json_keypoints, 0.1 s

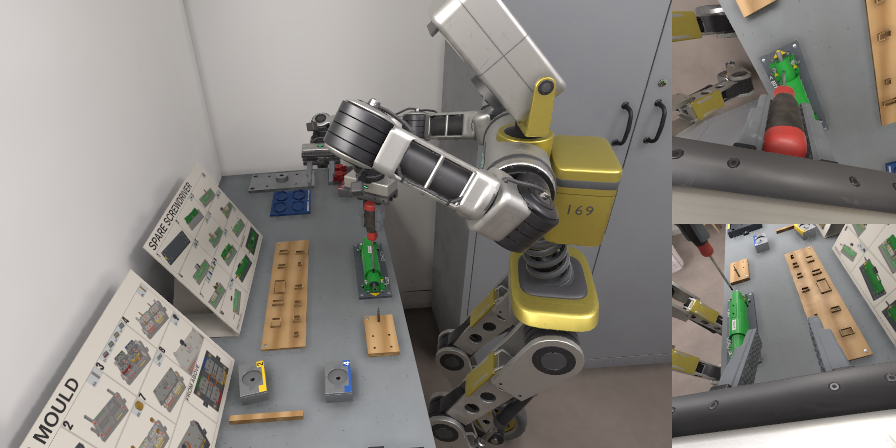R 544 -189 192, -21 86 -47, 97 24 0, 50. L 343 30 204, 0 0 -100, 95 -31 0, 29. Base. Camera 128 903 758, 28 -81 -52, -96 -29 -7
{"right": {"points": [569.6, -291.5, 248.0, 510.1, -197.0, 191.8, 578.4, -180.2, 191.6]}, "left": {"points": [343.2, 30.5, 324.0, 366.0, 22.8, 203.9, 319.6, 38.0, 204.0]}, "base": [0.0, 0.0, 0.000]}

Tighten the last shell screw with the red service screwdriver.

{"right": {"points": [569.6, -291.6, 248.0, 510.2, -197.0, 191.8, 578.5, -180.3, 191.6]}, "left": {"points": [346.8, 32.5, 323.8, 367.6, 36.1, 203.8, 326.0, 29.0, 203.8]}}
